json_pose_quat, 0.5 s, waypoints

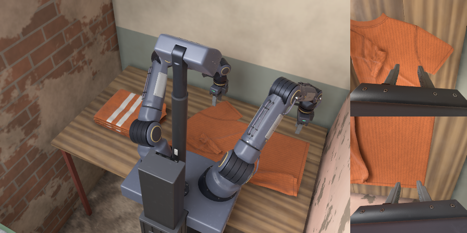R 543 -375 157, -2 1 -100, 98 19 -2, 39. L 533 50 172, -3 2 -100, 99 -17 -3, 45. Base. Camera -700 -328 1340, 63 32 -71, 45 -89 0
{"right": {"position": [0.543, -0.375, 0.157], "rotation": [0.010, -0.638, -0.770, 0.004], "gripper": 0.039}, "left": {"position": [0.533, 0.050, 0.172], "rotation": [0.015, -0.763, -0.646, 0.005], "gripper": 0.045}, "base": [0.000, 0.000, 0.000]}

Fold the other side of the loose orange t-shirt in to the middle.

{"right": {"position": [0.557, -0.368, 0.167], "rotation": [-0.002, -0.705, -0.709, 0.002]}, "left": {"position": [0.587, 0.062, 0.176], "rotation": [0.005, -0.828, -0.560, 0.001], "gripper": 0.042}}
